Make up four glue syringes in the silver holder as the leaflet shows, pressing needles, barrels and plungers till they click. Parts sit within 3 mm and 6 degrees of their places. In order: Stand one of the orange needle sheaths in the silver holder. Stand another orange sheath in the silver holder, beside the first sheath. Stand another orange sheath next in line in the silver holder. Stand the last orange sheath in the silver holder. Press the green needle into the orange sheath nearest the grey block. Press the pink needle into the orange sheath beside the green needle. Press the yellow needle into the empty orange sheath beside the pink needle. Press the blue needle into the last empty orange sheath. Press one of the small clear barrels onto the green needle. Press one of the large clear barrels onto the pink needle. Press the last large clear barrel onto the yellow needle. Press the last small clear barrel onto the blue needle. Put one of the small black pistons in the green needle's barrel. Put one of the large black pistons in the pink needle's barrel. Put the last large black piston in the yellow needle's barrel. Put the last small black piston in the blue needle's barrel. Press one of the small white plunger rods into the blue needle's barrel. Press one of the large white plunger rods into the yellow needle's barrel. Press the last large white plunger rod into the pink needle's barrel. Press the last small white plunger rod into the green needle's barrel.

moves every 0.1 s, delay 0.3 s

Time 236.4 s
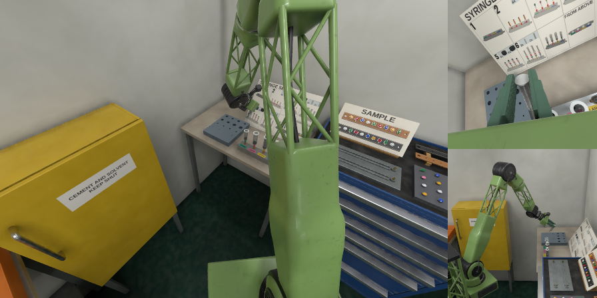C544 R543623454562554557559516421021e520494356 E495544

R506498470500526482500
R505506476498525483500
R502513483497522485500
R501515490497515489500
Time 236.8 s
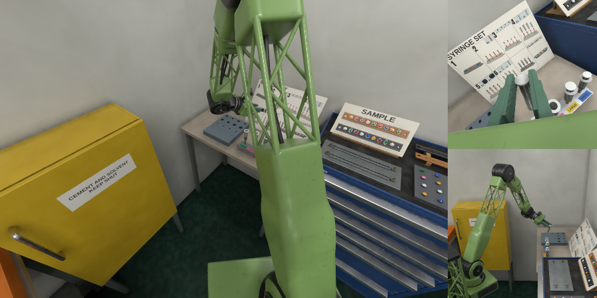C544 R546620441588535533532508406021e510501364 E495544

R500514496498508494500
R500510499500504497500
R500507502
R500504502
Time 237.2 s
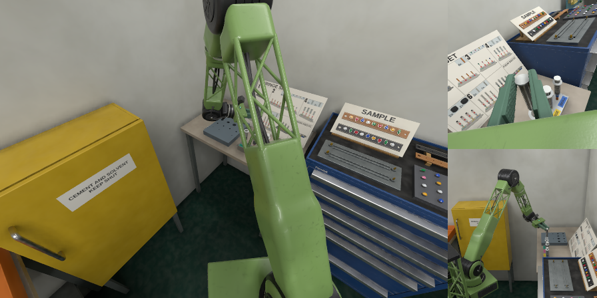C544 R548624434598518507507500400021e504513376 E495544

hold
hold
R499505500
R498508500
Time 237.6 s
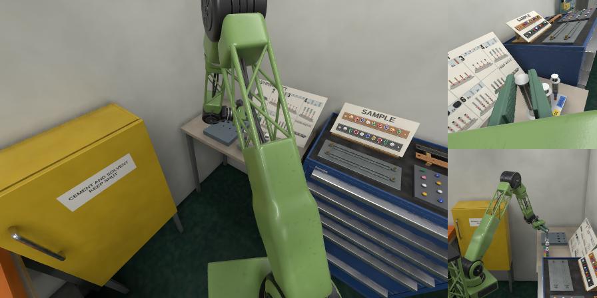C544 R547627434598517504504500400021e504515378 E495544

R498510500
R499509500
R499507500
R499505500
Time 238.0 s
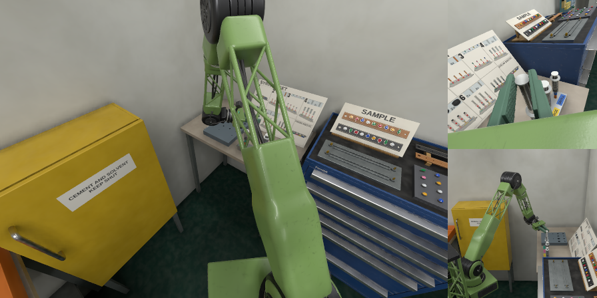C544 R547630434598517505505500400021e503517380 E495544

R500503500
hold
hold
hold
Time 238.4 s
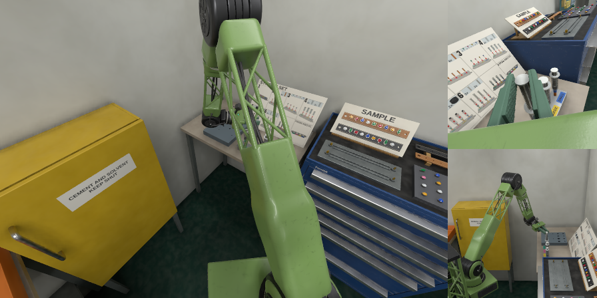C544 R547632434598517505505500400021e502518381 E495544

R501510500
R501521500
R501529501499500501500
R501528501
R501522501
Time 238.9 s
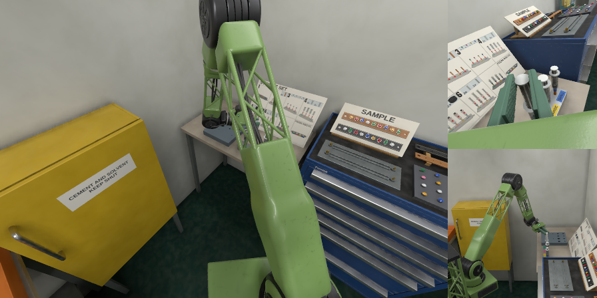C544 R547636434598517505505500400021e501521384 E495544

R500515500
R500509499
R500507500
R500506501
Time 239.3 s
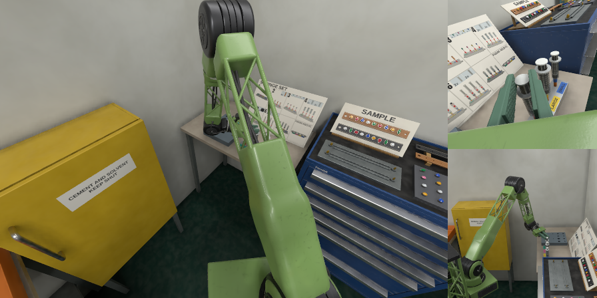C544 R547646434598518504504500400021e500528389 E495544

R500507501
R500507500
hold
hold
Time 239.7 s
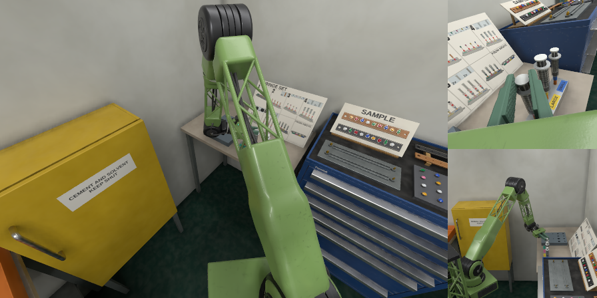C544 R547647434599517504504500400021e499530391 E495544

hold
R500502501500500501500
R498498500500500500500
R497497500500500498500
R496497499500500497500
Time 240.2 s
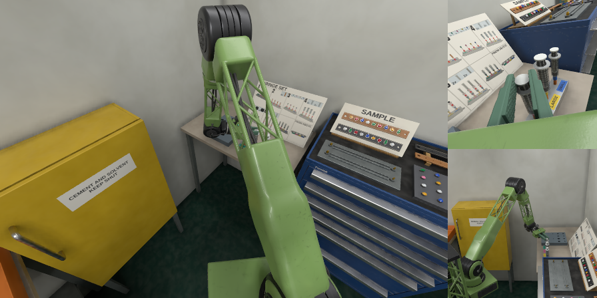C544 R547647434599516504505500400021e499529391 E495544

R497498500
hold
hold
hold
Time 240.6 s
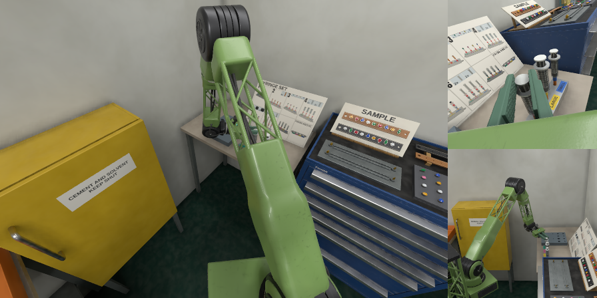C544 R546646434599514504505500400021e498530390 E495544

R503501500500500502500
R505502501500500504500
R506501501500500505500
R504501500499500504500
R503500500
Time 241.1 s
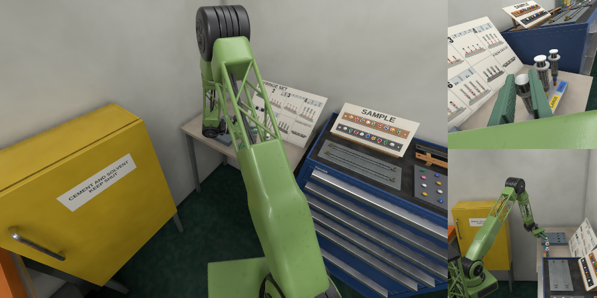C544 R547646434599516504504500400021e499529390 E495544

hold
R499500500
R498500499501500499500
hold
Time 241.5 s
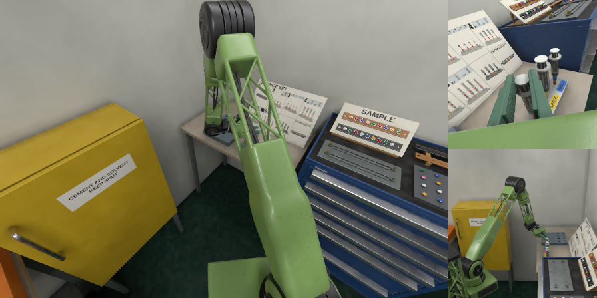C544 R548646434598520504504499400021e501527389 E495544

hold
hold
R500500500499500500513
hold
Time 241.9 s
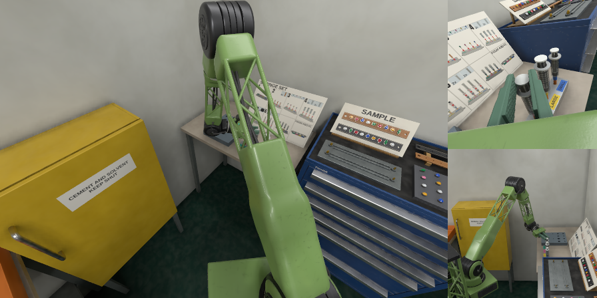C544 R548646434598519504504500400021e500528389 E495544

R500500500500500500500
hold
hold
hold
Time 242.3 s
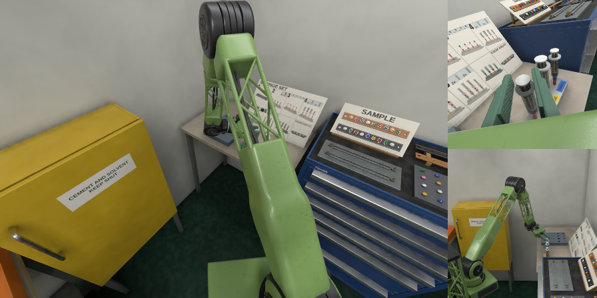C544 R548646434598519504504500400034e500528389 E495544

hold
hold
hold
hold
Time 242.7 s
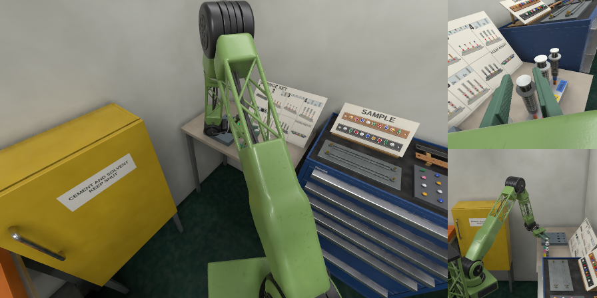C544 R548646434598519504504500400034e500528389 E495544

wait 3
R498495500
R496490501500499500500
R493487503497496501500
R490488506493492503500
R487491510487486505500
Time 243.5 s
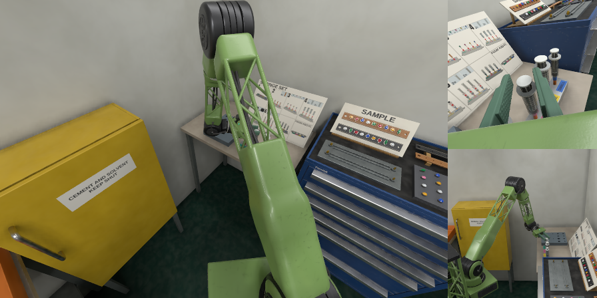C544 R547644434598519505505500400034e500526388 E495544

R485496513483480506540
R483501516480477506540
R482502516479476505540
R483503516480475504540
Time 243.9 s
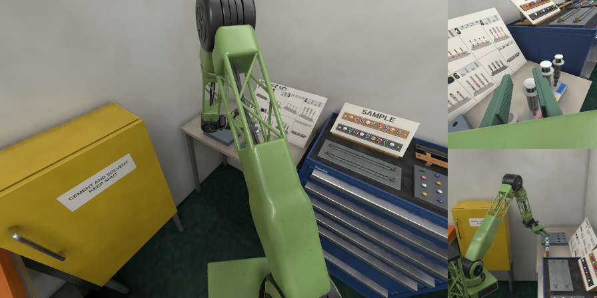C544 R543641437595525516520487403034e499519381 E495544

R483503516480475503535
R483505515480475502500
R483505515481474500500
R483506515481473499500
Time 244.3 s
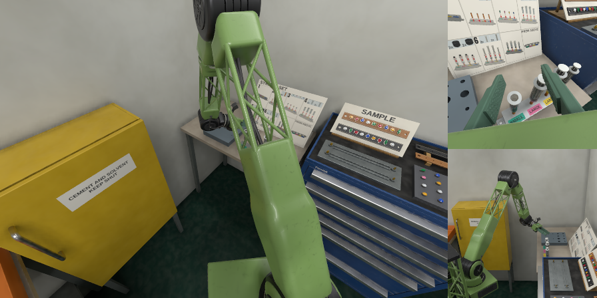C544 R535642444583540539553462424075e501511373 E495544

R483506515482473499500
R483507515483473498500
R482507515483473496500
R482507515484473495500
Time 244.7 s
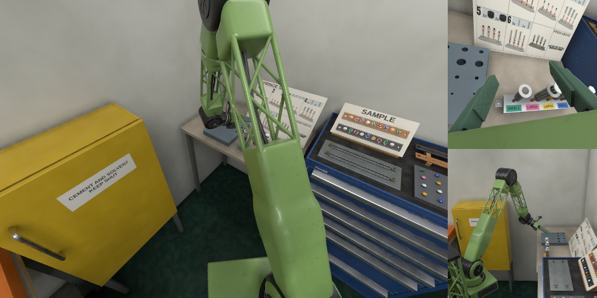C544 R527644452563554555576444469089e505506368 E495544

R483506514485472495500
R484507514486471495500
R484507513487471495500
R484508513488471494500
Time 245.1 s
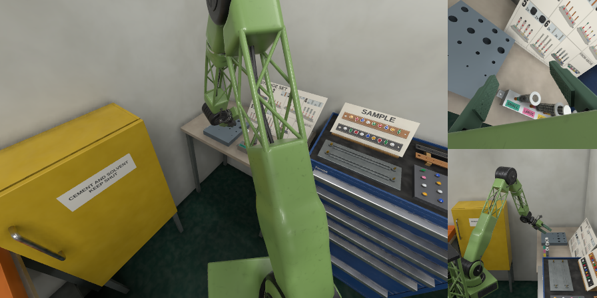C544 R520647457546564562577436509089e509504367 E495544

R483507514489471493500
R483507514489471493500
R484507513490471493500
R484508513491470492500
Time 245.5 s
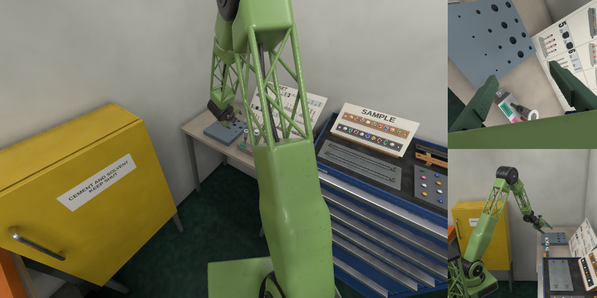C544 R513650463525573564557436551089e514503368 E495544

R484508513492470492500
R484507513493470492500
R485506513494470492500
R484506513495470492500
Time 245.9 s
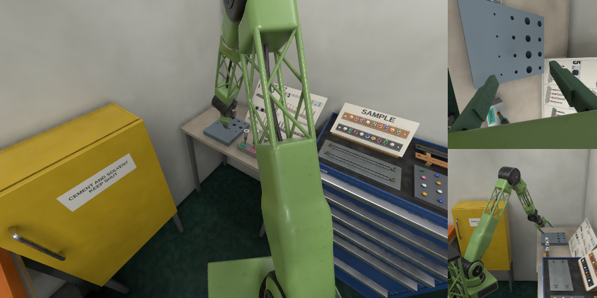C544 R505654469505581559516441579089e517505371 E495544

R485507512495470492500
R485506512495470492500
R485505512496470492500
R485505512497470492500
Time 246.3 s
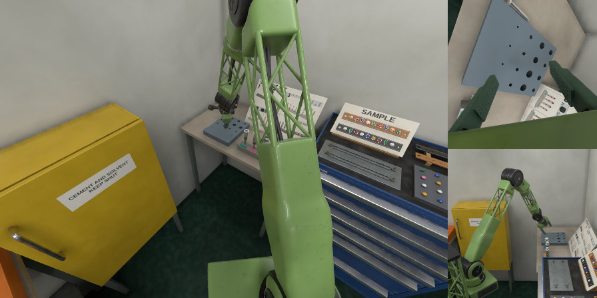C544 R499656473492585552477447582089e519508376 E495544

R485506511497470492500
R486507511497470492500
R486507511498470492500
R486508511498469492500
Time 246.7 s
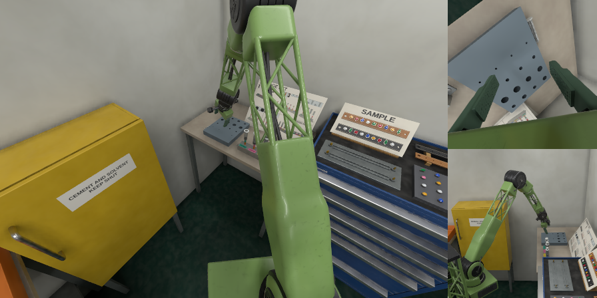C544 R493659478482589541437457565089e519513381 E495544

R486508510498469492500
R487508509498470492500
R487509510498470492500
R488509510498469492500
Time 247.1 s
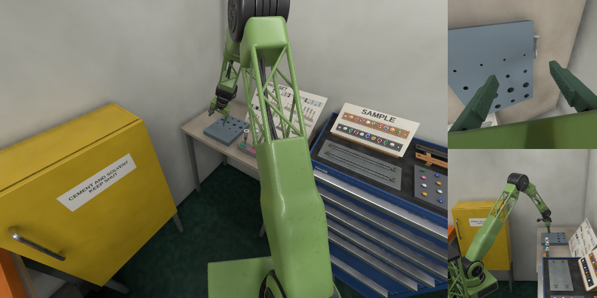C544 R486662483477594527408470526089e518520387 E495544

R489509510498469492500
R489509510498470492500
R488510510498470491500
R488511509497470491500
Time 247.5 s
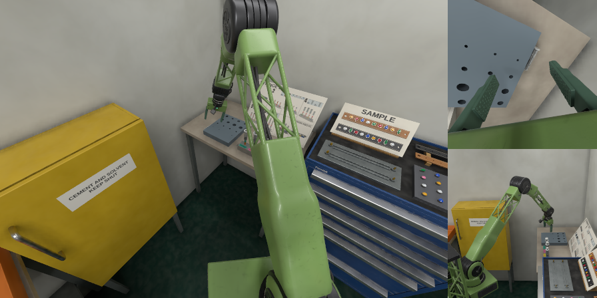C544 R481666487480597514403482482089e514528394 E495544

R489511509497470492500
R491512508496472492500
R492512507497475493500
R493512505498483495500
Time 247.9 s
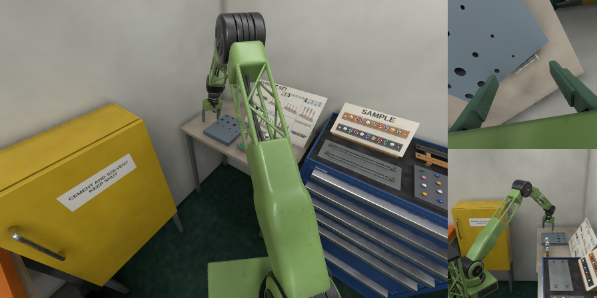C544 R477671491488599502419492441089e508538400 E495544

R497509503499491497500
R499508501499496498500
R500505501
R500502500
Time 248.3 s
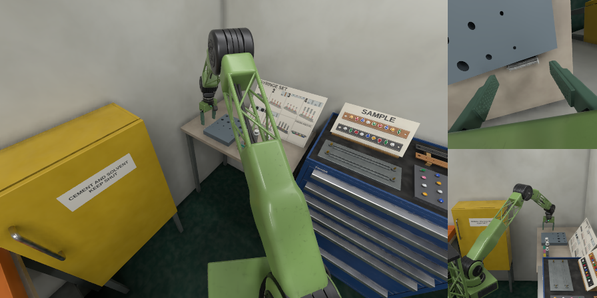C544 R474675493496600497437495423089e503546404 E495544

hold
hold
hold
R500506500500500500489
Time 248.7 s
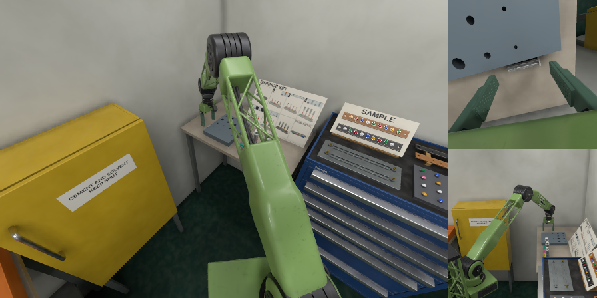C544 R474677493497600496438495422089e503547405 E495544

R500513500
R499518500
R499519499501501500500
R499516499
R500512500
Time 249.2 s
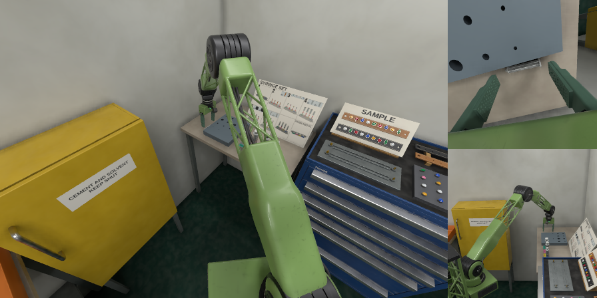C544 R474680493497600496438495422078e502550406 E495544

R500508500
R500505500
hold
R500501500500500500489
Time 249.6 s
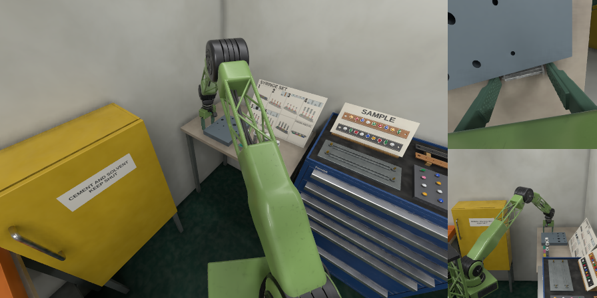C544 R474687493497600497438496422078e501552408 E495544

hold
R500500500
hold
hold
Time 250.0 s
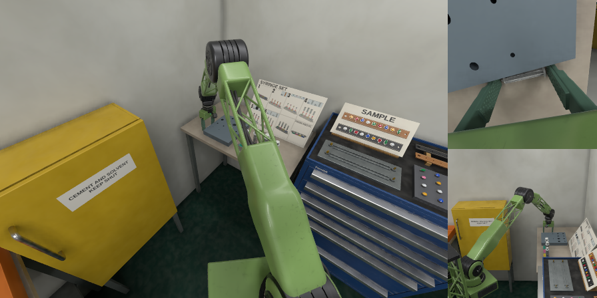C544 R473688493497600497438496422075e501553408 E495544

hold
R500497500
R500495501
R498492508
R495492517
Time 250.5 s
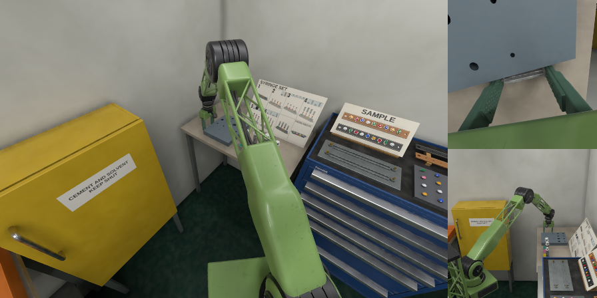C544 R473687493497600497438496422070e501552408 E495544

R492495527
R491498533
R493504527
R496508515500500500500
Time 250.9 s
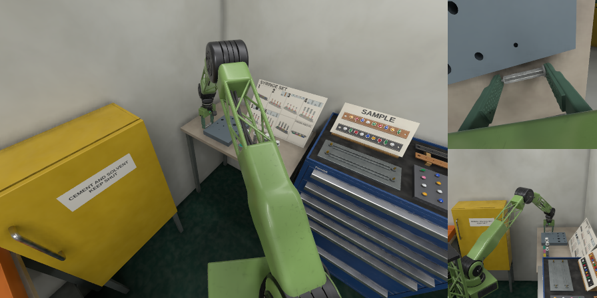C544 R472684500497600497438496422070e501556410 E495544

R498508506
R499506501
R500502500
hold
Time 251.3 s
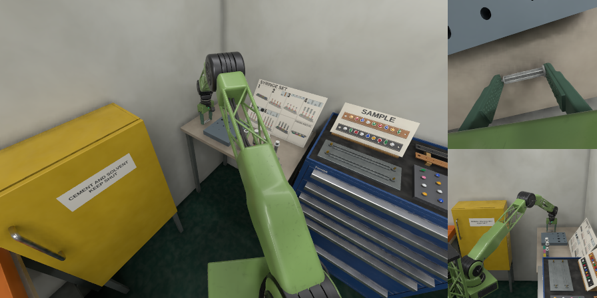C544 R470686508497600496438496422070e500565414 E495544

hold
hold
R500500500500500500510
R500500500500500500509
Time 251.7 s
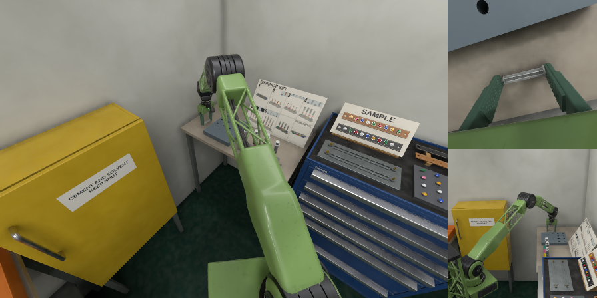C544 R469687508497600497438496422070e500565414 E495544

hold
hold
hold
hold
hold
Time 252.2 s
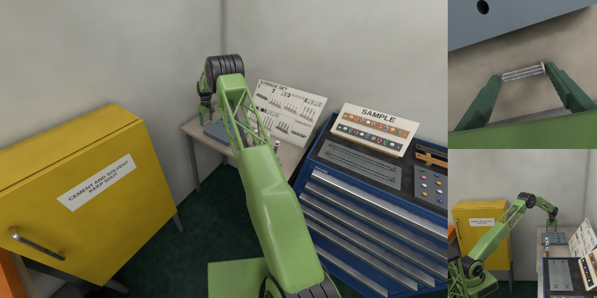C544 R469687508497600497438496422079e500565414 E495544

hold
R500495500
R500490500
R500485499500504500500
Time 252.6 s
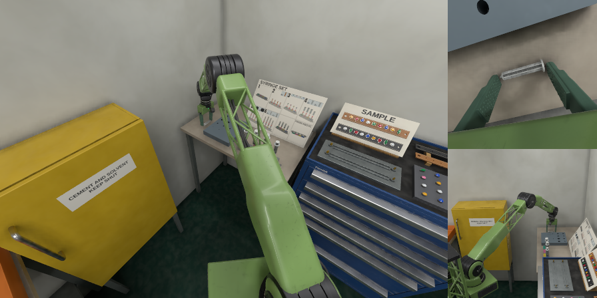C544 R469687508497600497438496422079e500565414 E495544

R499484499501509500500
R498488498503517500500
R497494497504524500500
R497496497504527500500
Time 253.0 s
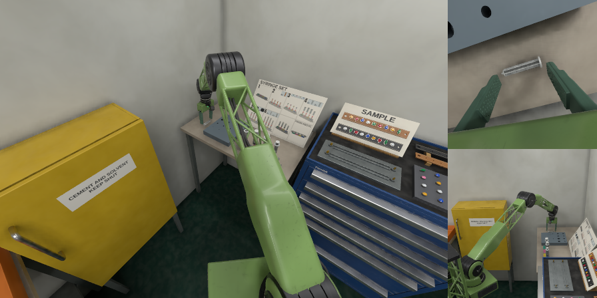C544 R469681507497600497433496426079e500562412 E495544

R497496496504529500500
R497497496505530499500
R496498496505529499500
R496496496505529500500
